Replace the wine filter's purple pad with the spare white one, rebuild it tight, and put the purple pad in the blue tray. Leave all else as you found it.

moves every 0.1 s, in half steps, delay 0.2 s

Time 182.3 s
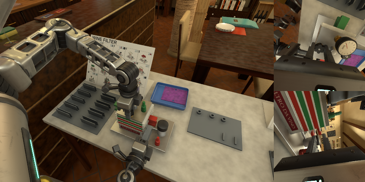C544 R509641340540500591501400500022e487634218 L488631350500600500533500594029e428557385

hold
hold
hold
L500500500500492500500
L500500500500454500500
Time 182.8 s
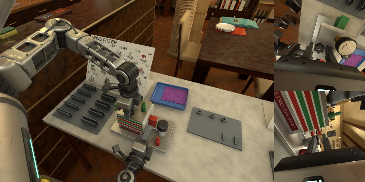C544 R509641340540500591501400500022e487634218 L488631350500600500533500594040e428557385

L500500500500412500500
L500500500500394498500
L500500500500392498500e500498500
L500500500500390500500
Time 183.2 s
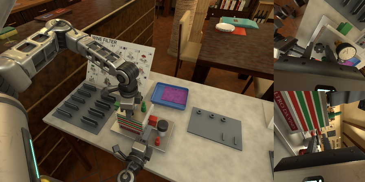C544 R509641340540500591501400500022e487634218 L488630350500600500490500599040e427558385

L502500500500390500500
L500502500500392500500
L500500500500392500500e498502500
L500500500500390500500
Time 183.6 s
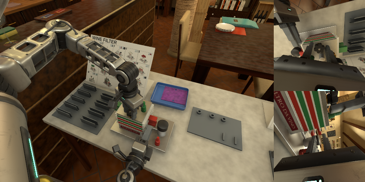C544 R509641340540500591501400500022e487633218 L488631350500600500420500560040e427559385

L500500500500390500500
L500500500500390500500e500500500
L500500500500390500500
L500500500500392500500
